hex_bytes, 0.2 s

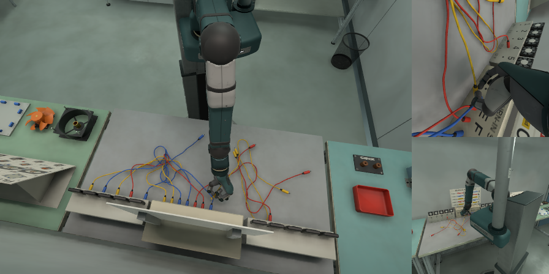R 19 881 160, -55 71 -44, 81 31 -50, 0, tips 19 35 107, 20 55 108, 6 45 62. Base. Camera 943, -1 90 44, 100 1 0

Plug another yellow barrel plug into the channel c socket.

8018977E78237C154CFEA8068297E68087DE7E7800800800800800800
